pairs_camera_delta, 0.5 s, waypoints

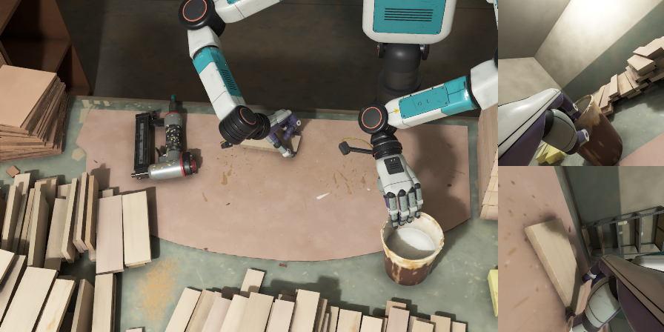R 113 -62 1721, 65 58 50, 22 -77 60, 31, tips 12 11 122, 15 80 123, 6 35 83, -9 30 75, -18 32 67. L 316 115 1429, 17 92 36, -11 -34 93, 3, tips 15 -39 121, 20 -61 123, 4 -53 123, -13 -55 120, -28 -67 107. Camera 1323, -10 -62 -78

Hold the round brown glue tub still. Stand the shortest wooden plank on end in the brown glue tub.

R: position x=+0 y=+1 z=+2 rotation rx=+0.2 ry=-0.1 rz=+0.1 grip=-19 thumb thumb_x=+3 thumb_y=+13 thumb_z=-2 index index_x=+1 index_y=-13 index_z=-1 middle middle_x=+0 middle_y=-3 middle_z=-8 ring ring_x=+0 ring_y=-2 ring_z=-8 little little_x=+2 little_y=-1 little_z=-8 | L: position x=+0 y=+0 z=+0 rotation rx=-0.2 ry=+0.0 rz=-0.1 grip=-3 thumb thumb_x=+0 thumb_y=-10 thumb_z=-3 index index_x=+1 index_y=+6 index_z=-1 middle middle_x=+0 middle_y=+3 middle_z=-1 ring ring_x=+0 ring_y=+2 ring_z=-1 little little_x=+0 little_y=+0 little_z=+0
